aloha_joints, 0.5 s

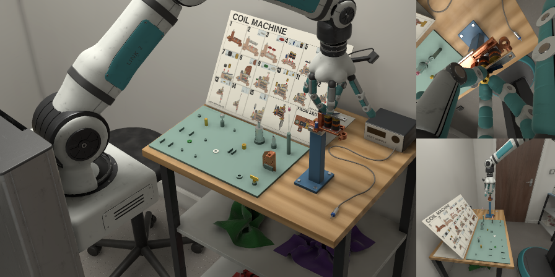R joints 13 42 80 0 58 165, 673 -144 247, -1 0 -100, -100 -3 1, 6, tips 0 -11 146, 95 -31 143, 6 9 146, -7 10 147, -90 -29 145. Torso joints 789. Base. Camera -444 -944 1162, 54 60 -59, 71 -70 -6
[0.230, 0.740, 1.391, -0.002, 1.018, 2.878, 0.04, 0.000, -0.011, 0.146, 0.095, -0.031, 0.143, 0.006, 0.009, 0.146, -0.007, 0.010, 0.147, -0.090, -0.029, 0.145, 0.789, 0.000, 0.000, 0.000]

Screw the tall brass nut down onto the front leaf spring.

[0.230, 0.736, 1.395, 0.003, 1.012, 2.883, 0.05, 0.000, -0.012, 0.146, 0.096, -0.031, 0.143, 0.006, 0.010, 0.146, -0.008, 0.010, 0.147, -0.090, -0.029, 0.145, 0.789, 0.000, 0.000, 0.000]
